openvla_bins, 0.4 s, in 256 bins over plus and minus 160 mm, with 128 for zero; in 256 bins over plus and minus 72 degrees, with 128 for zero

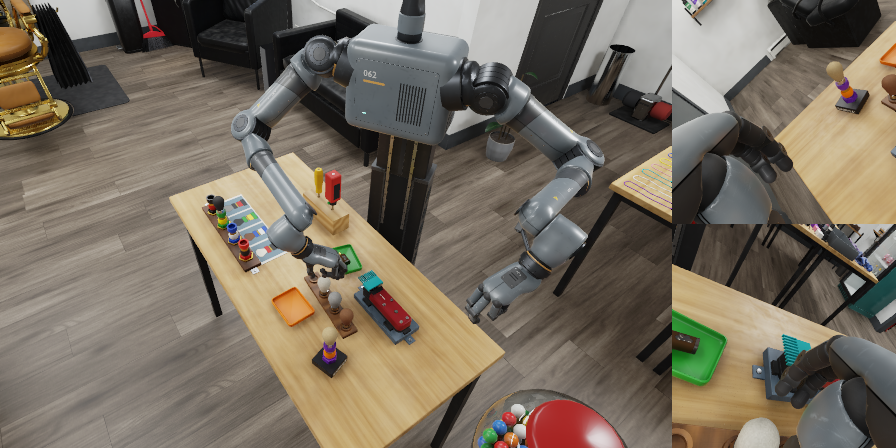R -32 145 1225, -1 72 70, 100 -5 6, 56, tips 17 10 124, 27 83 125, 6 83 125, -13 40 67. L 337 188 932, -2 72 69, 91 -28 31, 58, tips 17 -10 124, 27 -84 125, 6 -85 125, -13 -40 66. Base. Camera 1064, 1 -72 -69

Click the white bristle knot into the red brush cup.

127 144 144 128 128 128 80 129 135 127 127 123 128 128 124 127 128 128 128 128 128 128 128 128 128 155 128 128 128 128 128 128 128 128 128 128 128 128 128 128 128
